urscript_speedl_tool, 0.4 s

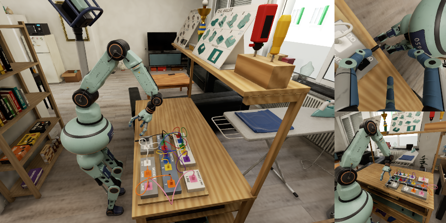R -197 632 869, -54 84 -6, -51 -27 81, 92, tips 0 -55 149, 46 26 149, -46 27 148. Base. Camera 1580, 0 50 87, 100 0 0

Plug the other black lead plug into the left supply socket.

speedl(in_tool([0.000, 0.000, 0.000, 0.00, 0.00, 0.00]), a=5)
rq_move(0)
set_thumb([0.000, -0.019, -0.004])
set_index([0.019, 0.012, -0.004])
set_middle([-0.019, 0.011, -0.004])
set_base([0.000, 0.000, 0.000])
